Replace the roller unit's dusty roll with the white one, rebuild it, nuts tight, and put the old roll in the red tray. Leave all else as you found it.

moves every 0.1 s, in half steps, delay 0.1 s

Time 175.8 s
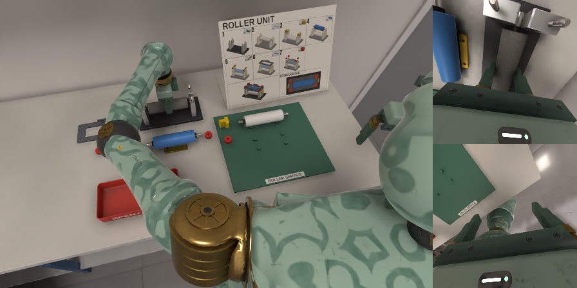C558 R604633332500600500599500485110e674584311 L455669394500600500477500597039e444617323

L501402497
L497398486
L491426448
L485464405
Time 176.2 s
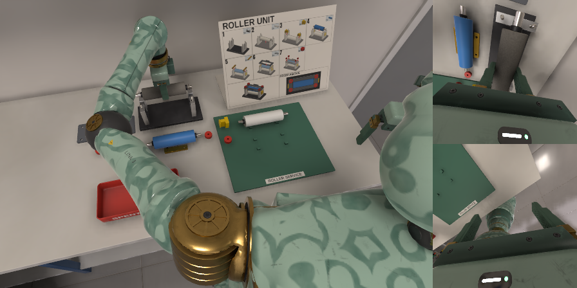C558 R604633332500600500599500485110e674584311 L454650392500600501477499597039e441609323

L480498381
L480518375
L480528375
L481528377
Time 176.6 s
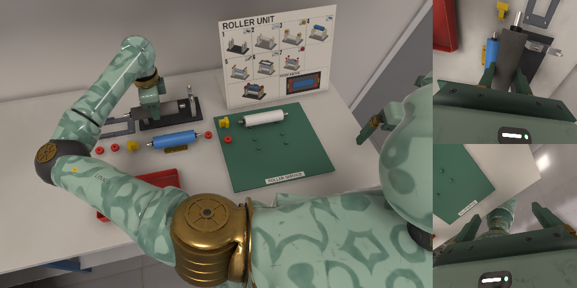C558 R604633332500600500599500485110e674584311 L450650367499600501477499597039e426605303

L481528377
L481528377
L480526381499498498500
L482522391
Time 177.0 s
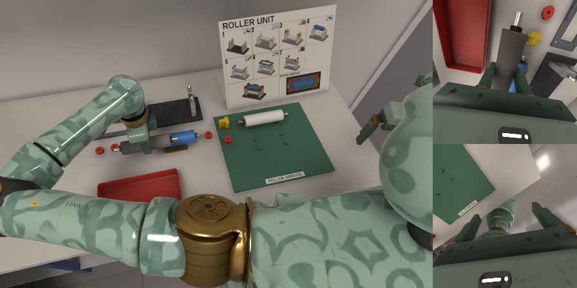C558 R604633332500600500599500485110e674584311 L446657342499600501477499597039e417594279

L484520403
L487518417
L491516431
L491512443
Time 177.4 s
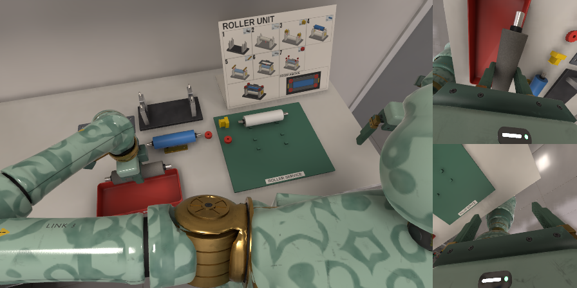C558 R604633332500600500599500485110e674584311 L443661322500600501477499597039e418581261

L492508458e509486467
L496504472
L499500485
hold
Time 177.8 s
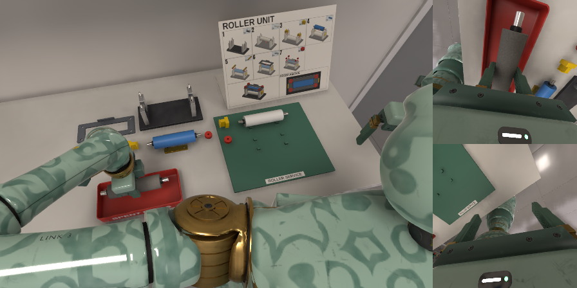C558 R604633331500600500599500485110e674584311 L442663314500600501477499597039e420576253

hold
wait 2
L500512500
L500528500
L501538502
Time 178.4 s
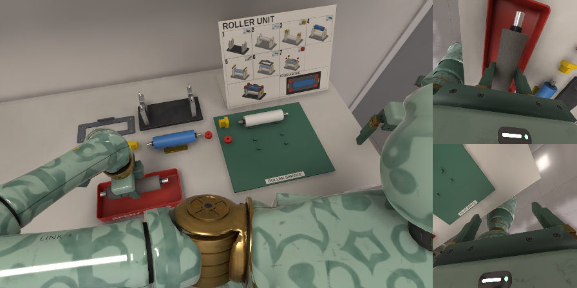C558 R604633331500600500599500485110e674584311 L442665314500600500477500597039e420577253

L500542500
L502540499500502500500
L502534499
L501526497500500500500
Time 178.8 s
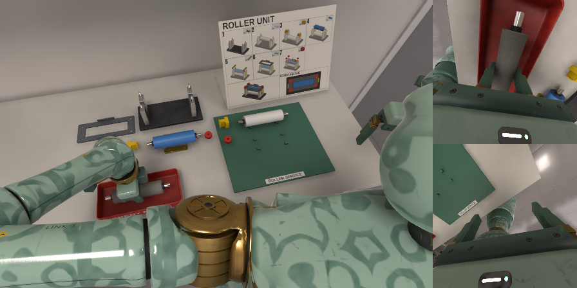C558 R604633332500600500599500485110e674584311 L442674314500600500477500597039e419580258

L499518498
hold
L500500500
hold
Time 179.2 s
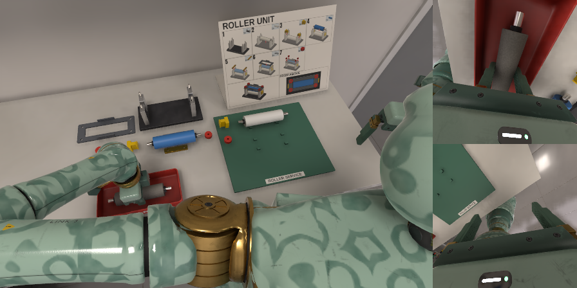C558 R604633331500600500599500485110e674584311 L442678314500600500477500597039e418582260

hold
L500500500500500500511
hold
hold
hold
